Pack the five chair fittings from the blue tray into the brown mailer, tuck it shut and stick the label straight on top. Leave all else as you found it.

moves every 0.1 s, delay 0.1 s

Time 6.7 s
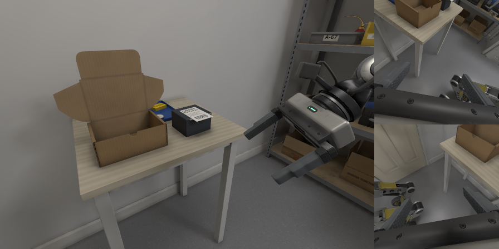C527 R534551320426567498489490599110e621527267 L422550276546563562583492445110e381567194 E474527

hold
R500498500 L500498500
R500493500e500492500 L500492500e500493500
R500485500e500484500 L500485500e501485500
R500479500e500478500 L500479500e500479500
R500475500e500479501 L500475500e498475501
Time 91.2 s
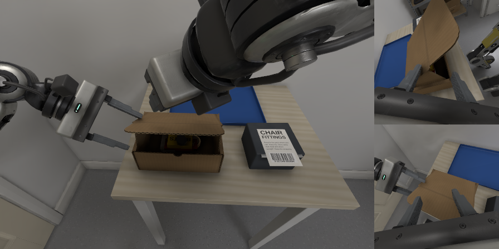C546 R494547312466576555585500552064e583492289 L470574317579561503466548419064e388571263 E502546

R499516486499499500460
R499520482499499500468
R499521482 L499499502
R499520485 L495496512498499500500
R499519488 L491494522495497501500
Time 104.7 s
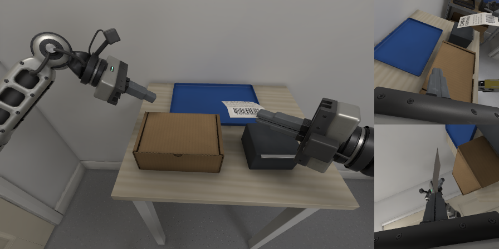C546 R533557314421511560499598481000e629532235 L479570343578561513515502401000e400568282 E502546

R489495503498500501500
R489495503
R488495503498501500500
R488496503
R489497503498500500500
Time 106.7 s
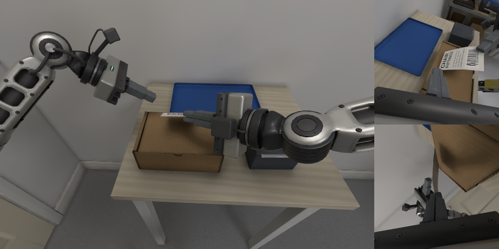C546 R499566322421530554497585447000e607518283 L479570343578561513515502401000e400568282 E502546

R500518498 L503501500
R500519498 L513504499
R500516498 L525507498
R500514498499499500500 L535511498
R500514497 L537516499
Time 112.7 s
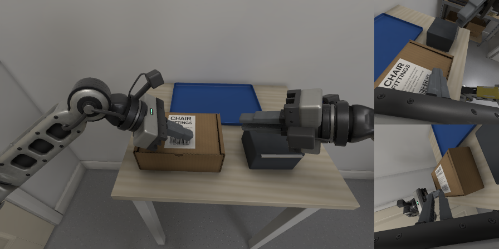C546 R528565316421541544540591488011e625515251 L502580319578561513515502401000e404578277 E502546

hold
R500500500500500500540 L495488500500500500540
R500500500500500500540 L489476499500499500540
R500500500500500500535 L477472499499495500540
L466474500499491501533
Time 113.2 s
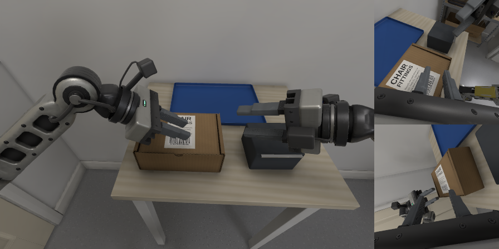C546 R528565316420541544540591488052e625515251 L498573319578561514516502401040e403576278 E502546

L458479502499487501500
L454485502499485501500
L452489503499484501500
L452489503499483501500
L455490503498484500500
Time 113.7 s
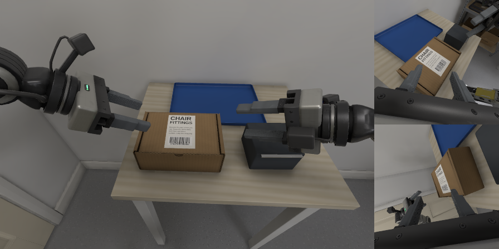C546 R528565316420541544540591488060e625515251 L474563320570563533542501409060e386565267 E502546

L459491502499486500500e477475465
L469493502499490501500
L479495501499493501500
L489498501
hold
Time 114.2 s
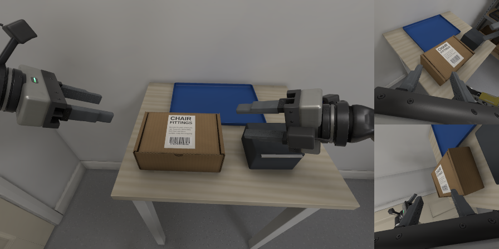C546 R528565316420541544540591488060e625515251 L457559321562564545560500420060e375553252 E502546

hold
L500500501
hold
L500500500
hold
hold
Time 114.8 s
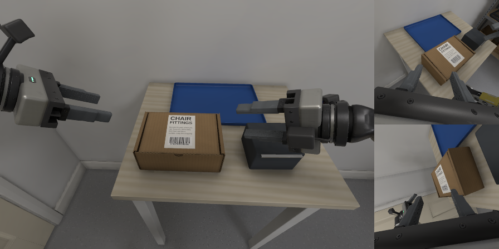C546 R528565316421541544540591488060e625515251 L457559321562564545560500420060e375553251 E502546

hold
hold
hold
hold
hold
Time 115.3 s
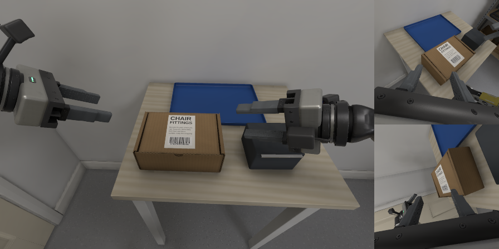C546 R528565316421541544540591488060e625515251 L457559321562564545560500420060e375553251 E502546

done
